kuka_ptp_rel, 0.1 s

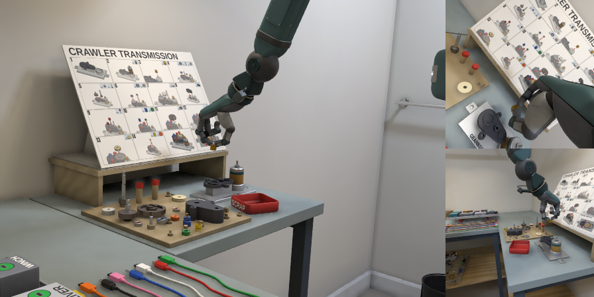R joints 13 55 101 -16 -7, 643 -122 123, 3 -8 -100, 99 -13 4, 2, tips 19 33 108, 19 55 109, 6 45 62. Torso joints 852. Base. Camera 125 1036 336, 39 -91 -17, -92 -40 5

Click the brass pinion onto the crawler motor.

PTP_REL {A1 1.81, A2 0.24, A3 0.54, A4 -0.77, A5 0.05}
GRIP(0.0)
SET_index({index_x 0.3, index_y 0.6, index_z 1.2})
